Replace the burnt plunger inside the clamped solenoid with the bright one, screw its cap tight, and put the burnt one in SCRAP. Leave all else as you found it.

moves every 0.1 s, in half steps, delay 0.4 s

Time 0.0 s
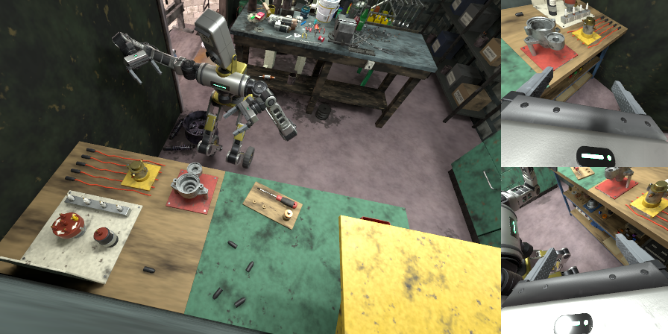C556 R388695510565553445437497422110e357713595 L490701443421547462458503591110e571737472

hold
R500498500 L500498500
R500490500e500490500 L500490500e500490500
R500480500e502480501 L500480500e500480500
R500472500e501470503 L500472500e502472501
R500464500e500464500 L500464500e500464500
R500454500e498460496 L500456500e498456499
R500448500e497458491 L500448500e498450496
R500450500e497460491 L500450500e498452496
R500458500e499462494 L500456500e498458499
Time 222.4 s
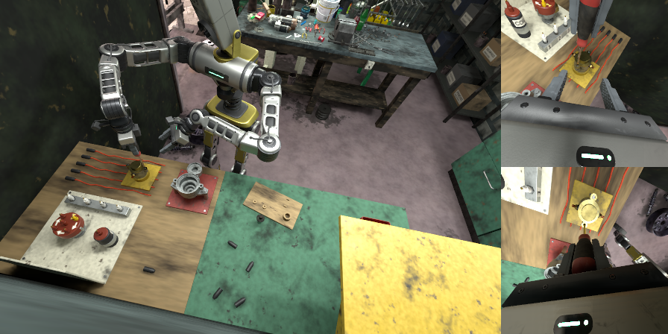C556 R400694395499600500464500593029e378640463 L422697405424562480475500597062e529665384

R500480500e502486501
R500464500e505474503
R500458500500494500500e507478500
R500470500500470500500
R500490500500446500500
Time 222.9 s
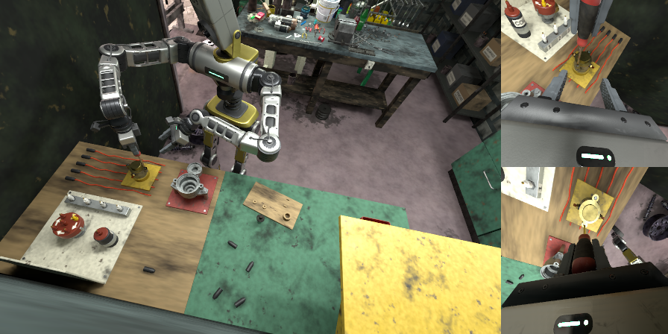C556 R400693395500600500457500590029e378640463 L422697405424562480475500597062e529665384

R500500500502434501500
R500500500500434500500 L500500500500500500492
R502494501498458496500 L499494497498502499500e501488498
R504490501494484491500 L499488494498504499500e504484498
R507482500489494483500 L498480489498508499500e509476497
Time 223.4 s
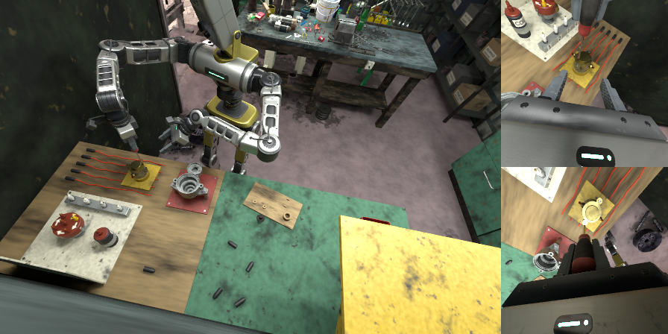C556 R400686395500600500434500575029e379636464 L422697405424562480475500597062e529665384

R511474498487496477500 L498472482498510499500
R512466496486496471500 L497460476498514499500
R513466494484494470500 L496454478497516501500
R511464491484494470500 L496446478497518501500
R509464487485494468500 L496440478498520499500
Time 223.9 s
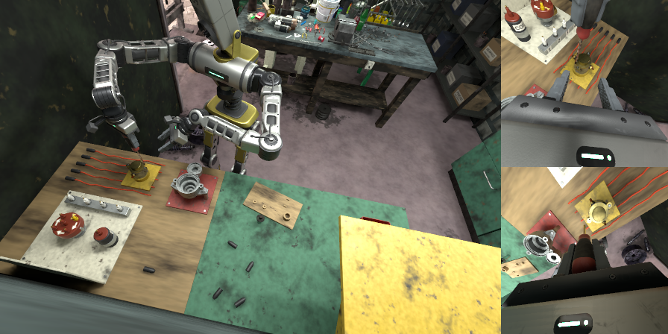C556 R401683395508600495417510555029e377637466 L421694403423562483479501598054e529662384

R508466481485494468500 L494432477500522500500
R507468478485494468500 L494428477502522504500
R508466477485494468500 L493422478504522505500
R509466475485494468500 L493416478503524507500
R513464477485492468500 L489412481506524509500
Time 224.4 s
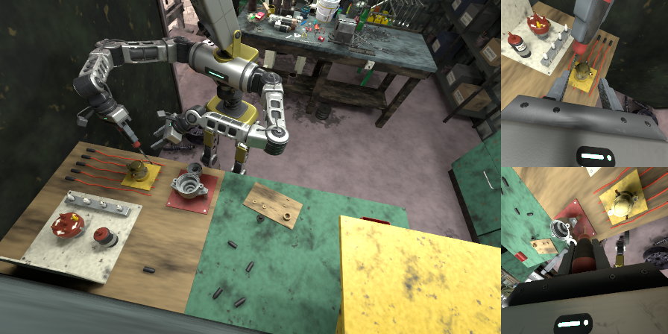C556 R404674392536592482422540547029e372640471 L420680397422562494495503600054e533653384

R517462482485492468500 L489414481508524510500
R521460490485492468500 L488416482509524511500
R526458498488492468500 L486420481508522513500
R527458503490494469500 L487430484508518513500
R526462508490494472500 L488442485508514510500
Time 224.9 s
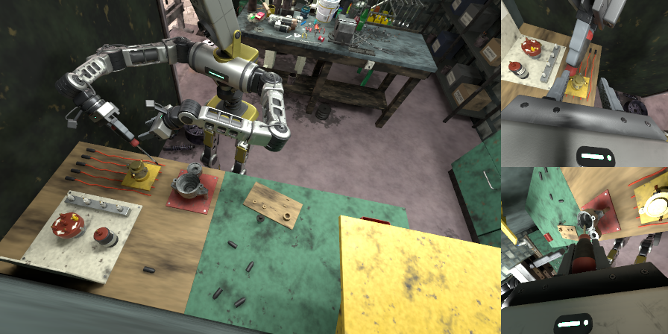C556 R407665386562574474435567535029e372645469 L418658391419557513515499599054e532648384

R521472509492494480500 L491458489506510509500
R513482506494496487500 L493474493503506507500
R508490503 L498490496
L498496499
hold
